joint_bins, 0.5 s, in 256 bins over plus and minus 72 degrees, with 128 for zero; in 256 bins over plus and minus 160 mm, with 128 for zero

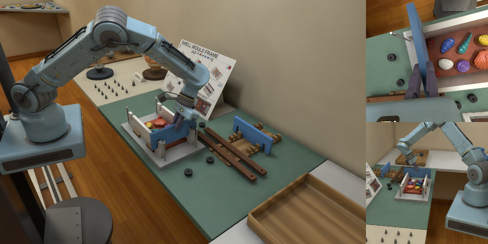R joints 35 50 29 89 -61 93 -35, 517 -198 121, -47 -12 -87, -24 97 0, 11. Torso joints 509. Base. Camera 265 -961 657, 29 78 -55, 94 -35 0

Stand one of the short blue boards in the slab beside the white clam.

128 132 128 128 127 124 131 2 129 128 128 128
